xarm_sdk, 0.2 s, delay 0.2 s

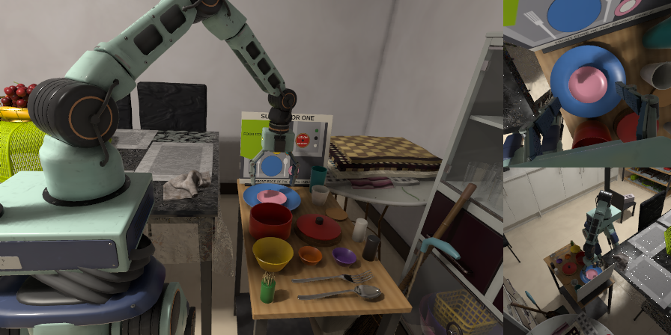R 355 -433 815, -1 1 -100, -1 -100 -1, 120. Base. Camera -494 -247 1248, 91 -12 -41, -10 -99 6
arm.set_servo_cartesian([355.5, -433.0, 814.8, -179.4, 0.3, -0.8])
arm.set_gripper_position(739)
base.move(0.0, 0.0, 0.0)

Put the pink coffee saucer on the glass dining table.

arm.set_servo_cartesian([355.4, -434.3, 804.9, -179.6, 0.3, -0.8])
base.move(0.1, 0.0, 0.0)
